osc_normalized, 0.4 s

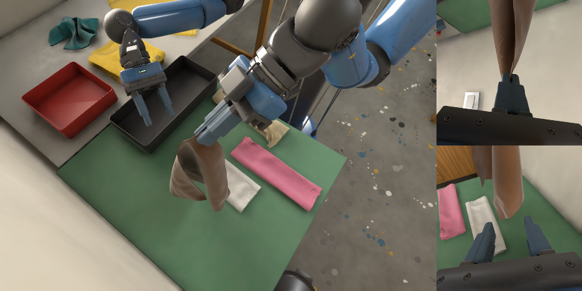R 569 -163 995, 38 75 -54, 92 -36 14, 48. L 612 24 1159, 68 -33 -66, 51 85 10, 2. Base. Camera 763 158 1503, -38 -28 -88, -60 80 1

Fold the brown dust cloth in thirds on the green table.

[-0.027, 0.024, -0.141, 0.204, -0.058, 0.084, -0.08, -0.008, 0.007, 0.050, 0.096, 0.127, 0.070, 0.94, 0.000, 0.000, 0.000]
